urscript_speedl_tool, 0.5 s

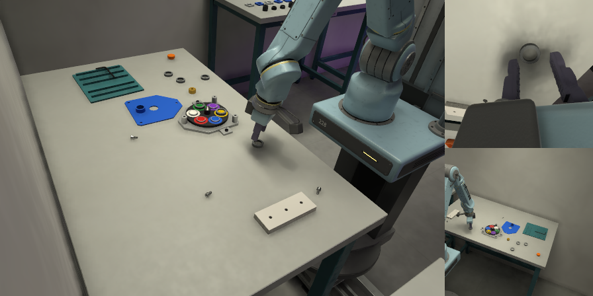R 116 501 689, -13 99 7, 48 0 88, 38. Base. Camera 543, 4 62 78, 100 -6 0

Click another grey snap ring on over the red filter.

speedl(in_tool([-0.002, -0.001, 0.012, 0.00, 0.00, 0.00]), a=5)
rq_move(120)
set_base([0.000, 0.000, 0.000])
